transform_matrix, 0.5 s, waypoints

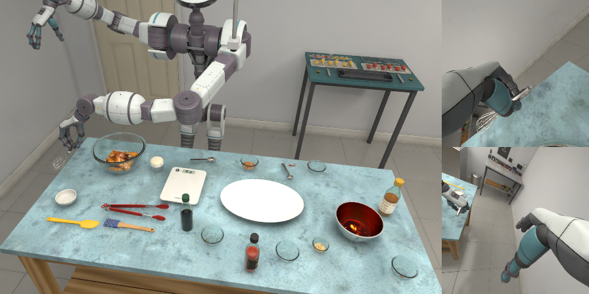R 192 -740 449, 1 0 -100, 94 -34 1, 119, tips 21 -14 152, 30 130 154, 6 130 155. L 536 -474 96, 20 1 -98, -5 100 0, 14, tips 21 -40 152, 30 -75 154, 6 -74 154. Base. Camera 1605 469 1060, -78 -16 -61, -22 97 3
right matrix: 0.337 0.942 0.010 0.192 0.942 -0.337 0.002 -0.740 0.005 0.009 -1.000 0.449; gripper: 0.119; thumb: 0.021 -0.014 0.152; index: 0.030 0.130 0.154; middle: 0.006 0.130 0.155
left matrix: -0.978 -0.047 0.204 0.536 -0.046 0.999 0.008 -0.474 -0.204 -0.001 -0.979 0.096; gripper: 0.014; thumb: 0.021 -0.040 0.152; index: 0.030 -0.075 0.154; middle: 0.006 -0.074 0.154
base: 0.000 0.000 0.000

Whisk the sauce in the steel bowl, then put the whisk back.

right matrix: 0.336 0.942 0.009 0.192 0.942 -0.337 0.001 -0.740 0.004 0.008 -1.000 0.449
left matrix: -0.978 -0.057 0.203 0.536 -0.056 0.998 0.009 -0.474 -0.203 -0.002 -0.979 0.110; gripper: 0.000; thumb: 0.025 -0.073 0.139; index: 0.029 -0.052 0.145; middle: 0.007 -0.062 0.149
base: 0.000 -0.001 -0.001
